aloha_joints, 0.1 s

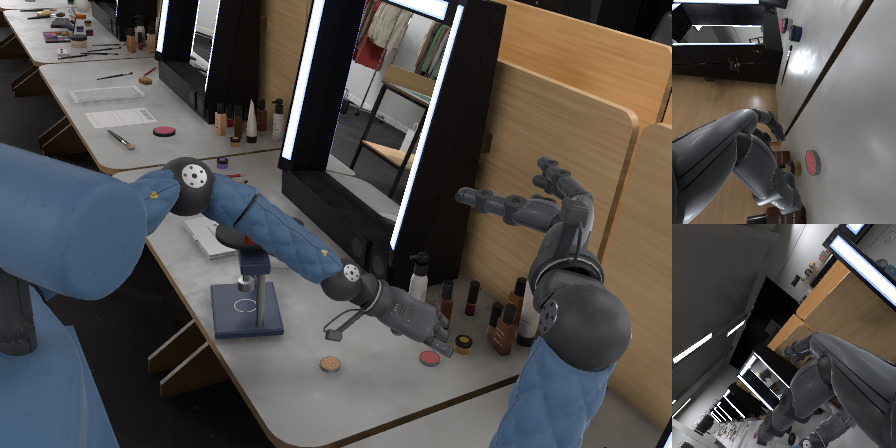R joints 84 18 -5 91 77 -73 77, 609 -131 516, -8 100 4, 100 8 3, 96, tips 17 -13 122, 29 106 123, 6 107 125, -18 107 121. L joints 117 20 -138 73 6 -10 68, 787 151 53, 68 20 -71, -40 91 -13, 30, tips 17 -15 108, 27 -78 109, 6 -44 74, -13 -41 67. Torso joints 231. Camera 83 -634 822, 46 75 -47, 87 -49 7
[2.036, 0.357, -2.410, 1.266, 0.099, -0.169, 1.182, 0.31, 0.017, -0.015, 0.108, 0.027, -0.078, 0.109, 0.006, -0.044, 0.074, -0.013, -0.041, 0.067, 1.461, 0.312, -0.085, 1.591, 1.342, -1.275, 1.344, 1.00, 0.017, -0.013, 0.122, 0.029, 0.106, 0.123, 0.006, 0.107, 0.125, -0.018, 0.107, 0.121, 0.231]

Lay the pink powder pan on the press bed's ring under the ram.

[2.011, 0.357, -2.395, 1.244, 0.086, -0.165, 1.176, 0.31, 0.017, -0.014, 0.108, 0.026, -0.078, 0.109, 0.006, -0.043, 0.075, -0.013, -0.041, 0.067, 1.460, 0.312, -0.084, 1.592, 1.343, -1.275, 1.344, 1.00, 0.017, -0.013, 0.122, 0.029, 0.106, 0.124, 0.006, 0.107, 0.125, -0.018, 0.107, 0.121, 0.231]
